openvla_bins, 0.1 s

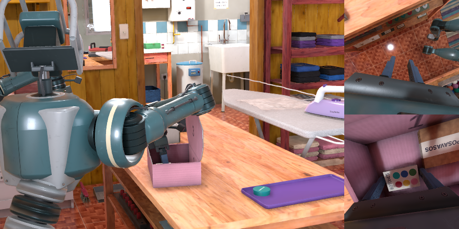R -24 187 1843, 20 96 22, 12 20 -97, 94. L -390 20 1895, 27 96 12, -30 20 -93, 35. Base. Camera 577, -3 -98 -20

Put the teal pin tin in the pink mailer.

128 125 127 128 128 128 218 128 128 128 128 128 128 80 128 128 128
